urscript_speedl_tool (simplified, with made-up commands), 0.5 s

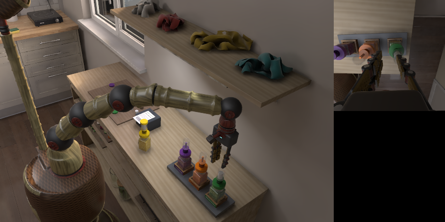R 245 862 807, 0 100 1, 61 1 -79, 36. Base. Camera 1112, 1 60 80, 100 -2 0

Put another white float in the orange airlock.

speedl(in_tool([0.015, -0.206, -0.001, 0.00, 0.00, 0.00]), a=5)
rq_move(183)
set_base([0.000, 0.000, 0.000])
